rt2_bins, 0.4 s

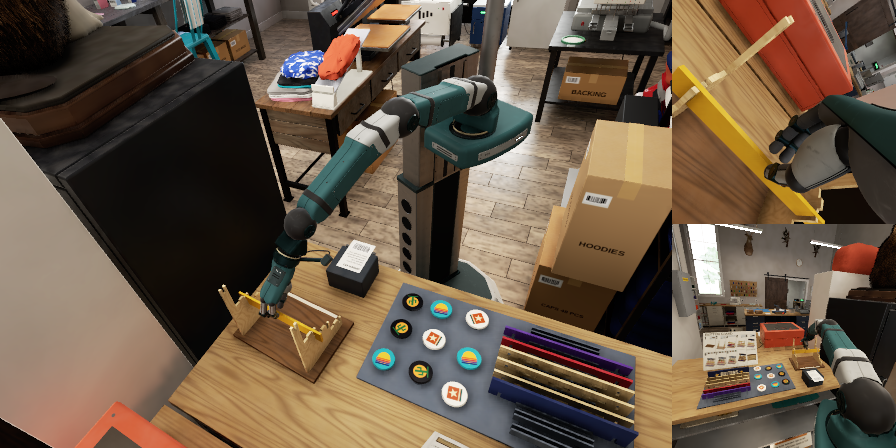R 199 -782 1027, -19 -13 -97, 43 -90 4, 11, tips 15 34 124, 24 61 126, 6 60 125. Base. Camera 831 -872 1845, -67 31 -68, 52 84 -13

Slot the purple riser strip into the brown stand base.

0 128 128 131 128 128 128 225 128 128 128 128 128 128 128 128 128 128 128 128
